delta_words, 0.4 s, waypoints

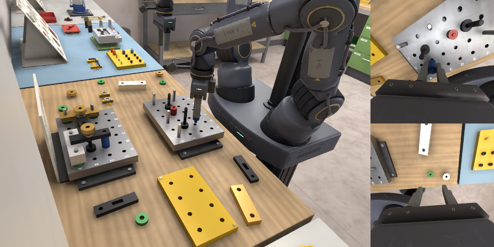R -62 367 1078, 1 100 0, -47 0 88, 50. L 73 444 707, 0 100 -1, 12 1 99, 20. Base. Camera 540, 5 57 82, 100 -8 0

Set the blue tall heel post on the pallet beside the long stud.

R down 1 tipaway 0 L down 3 near 1 close 20 B501500500
